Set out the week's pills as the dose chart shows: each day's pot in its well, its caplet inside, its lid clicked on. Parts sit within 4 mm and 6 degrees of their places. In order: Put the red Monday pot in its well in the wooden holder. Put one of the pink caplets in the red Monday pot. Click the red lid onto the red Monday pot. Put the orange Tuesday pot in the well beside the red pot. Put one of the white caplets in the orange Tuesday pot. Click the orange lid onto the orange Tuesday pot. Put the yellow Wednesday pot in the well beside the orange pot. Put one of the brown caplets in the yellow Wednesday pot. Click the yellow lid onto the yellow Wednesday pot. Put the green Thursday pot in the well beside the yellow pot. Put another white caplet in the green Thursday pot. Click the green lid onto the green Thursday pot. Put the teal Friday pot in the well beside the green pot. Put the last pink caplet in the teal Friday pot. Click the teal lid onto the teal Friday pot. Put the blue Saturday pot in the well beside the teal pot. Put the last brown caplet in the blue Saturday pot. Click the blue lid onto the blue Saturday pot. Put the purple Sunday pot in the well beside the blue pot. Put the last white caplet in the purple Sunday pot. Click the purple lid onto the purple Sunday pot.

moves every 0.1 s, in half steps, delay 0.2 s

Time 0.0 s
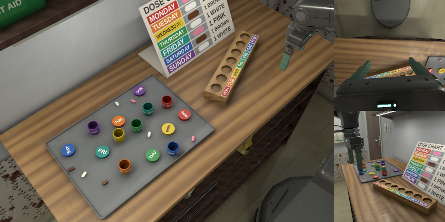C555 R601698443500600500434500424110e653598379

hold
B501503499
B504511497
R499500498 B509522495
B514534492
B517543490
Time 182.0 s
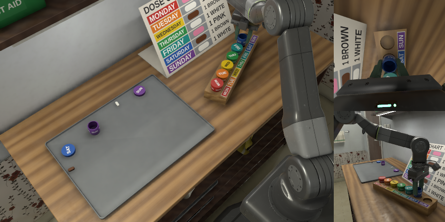C555 R575739510500600500588500453038e577640426

R500518497
R500510497
R499502496
hold
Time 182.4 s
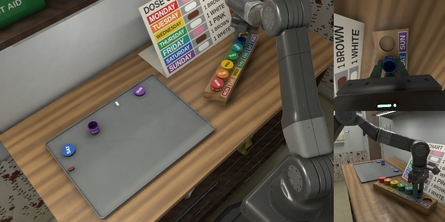C555 R575742510500600500588500453038e577642427

hold
R500502497500500500513
hold
hold
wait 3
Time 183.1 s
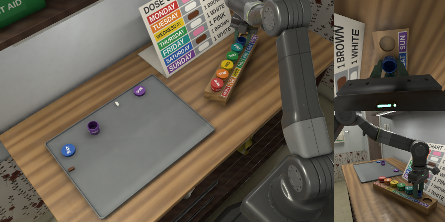C555 R575743510500600500589500453051e577642427

hold
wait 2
R500476497
R499454496
R494446492
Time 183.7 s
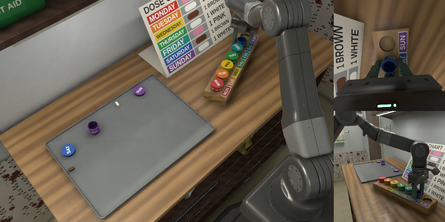C555 R575741510500600500588500453051e577641427

R486454486500502500500
R466462471500504500500
R446470451500506500500
R428480435500508500500
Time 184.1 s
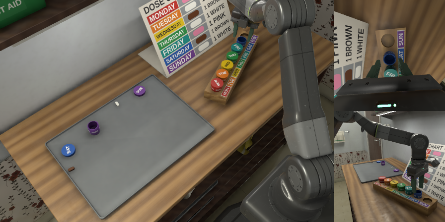C555 R573733508500600500588500452051e576635422

R420490428500508500472
R416494423500508500500
R415496422500508500500
R414498420500508500500
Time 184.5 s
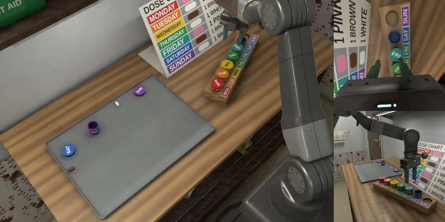C555 R555729493500600500585500447051e569627411

R413500423500508500500
R413498423500510500500
R415498422498510501500
R415498422498508501500
